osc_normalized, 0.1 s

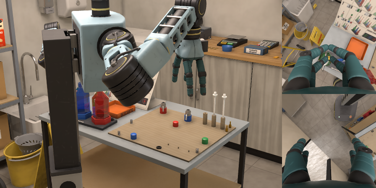R 240 -339 485, 0 0 -100, 0 100 0, 112, tips 19 -66 131, 19 66 131, -19 66 131, -19 -66 131. L -37 761 310, 26 50 -82, 90 -44 2, 0, tips 18 5 130, 19 -8 130, -19 -9 132, -19 9 132. Base. Camera -156 -1362 839, 23 92 -33, 97 -25 -1

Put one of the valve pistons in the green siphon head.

[0.002, 0.003, 0.000, 0.000, 0.000, 0.000, -1.00, 0.000, 0.000, 0.000, 0.000, 0.000, 0.000, 0.000, 0.000, 0.000, 0.000, 0.000, 0.000, -0.008, 0.030, -0.001, -0.005, 0.000, 0.021, 1.00, 0.000, 0.000, 0.000, 0.000, 0.000, 0.000, 0.000, 0.000, 0.000, 0.000, 0.000, 0.000, 0.000, 0.000, 0.000]
